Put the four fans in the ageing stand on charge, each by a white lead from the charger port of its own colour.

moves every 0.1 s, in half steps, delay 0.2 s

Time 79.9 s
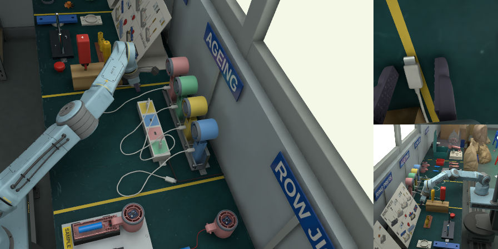C550 R489754498531595509527500404045e449710416

R500500500500500500464
R500500500
hold
hold
hold
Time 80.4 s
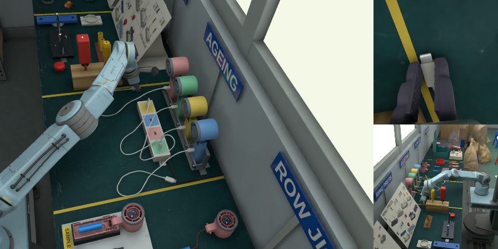C550 R489754498531595509527500404015e449710416

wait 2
R498482498
R496466494
R487470481500498500500
R475486466
R469492454
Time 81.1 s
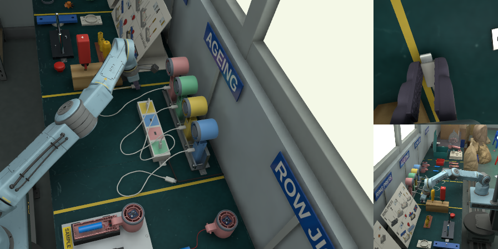C550 R488749496532594509527500404015e450705413

R462496447500498500500
R457498437
R453498431500498502500
R451500431e509446435
R464510450e509468455
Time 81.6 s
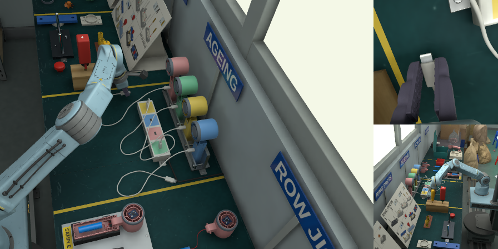C550 R477748480532594510529500404015e455687395

R482520475
R493526492
R498524498500498500510
R500516502500498500506
R500506500500500500500
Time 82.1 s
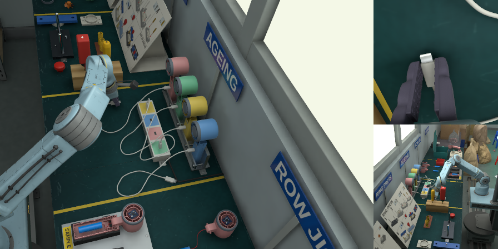C550 R472753473531595510529500404017e457684389

hold
hold
R500500500503500490500
R498500500508500475500
R494498498510498467500
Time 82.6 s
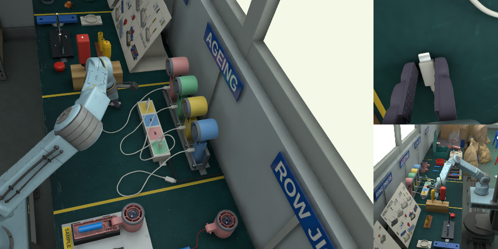C550 R473754473534594510529500404021e457683390

R496498496509498465500e474474502
R498498496511498465500
R496500498512498467500
R496498498510498467500
R496500498510500467500
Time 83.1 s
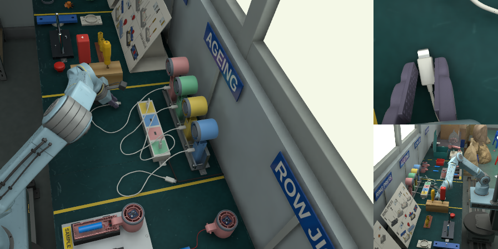C550 R471753473561577520531500405021e449676391

R498500498508500477500
R498500498503500490500
R500500498500500498500
R500500500500500500479
hold
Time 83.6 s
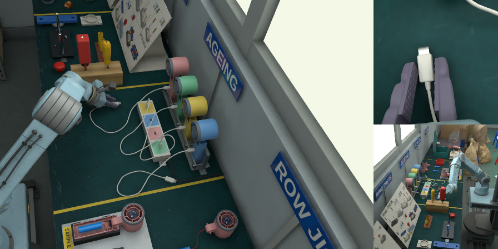C550 R471753472573564524532500405021e444674393

hold
hold
hold
hold
R498478498e499492488
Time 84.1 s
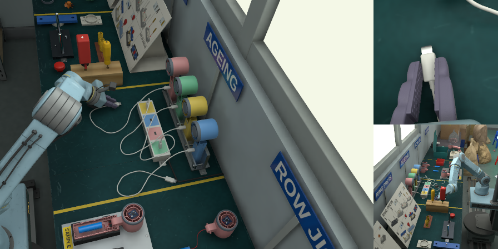C550 R471753472573564524532500405015e444674393

R498452498498498500500e492478478
R499430492492492499500e488466467
R503424486482482495500e489462461
R512436475463466491500e499468454
R519454464447452486500e508476449
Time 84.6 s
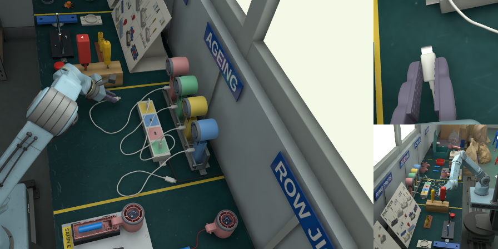C550 R471740471572565525538493408015e442668387

R525468460443446484500e514484449
R527472460441444484500e516488451
R529480460439442484500e519492453
R529484460441440482500e523496452
R533488459441440482500e535506451
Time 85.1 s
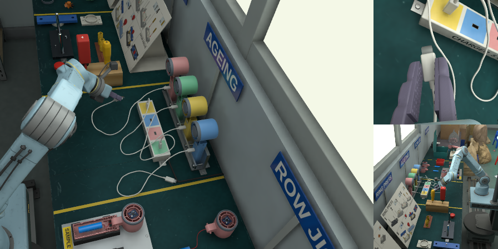C550 R477730460569568524570446453015e446663373

R535494461441438482500e541514451
R537498461441438484500e537514453
R535498461441438484500e533514457
R537500463441438482500e531516460
R538504467443438482500e531520462
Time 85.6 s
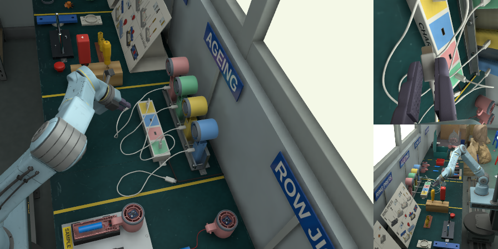C550 R486729449566571523564430532015e455666360

R534504471443436484500e534524465
R534508473443434484500e536528467
R534512477443434482500e536534471
R535512483443432482500e536538477
R533514486445432484500e535538479
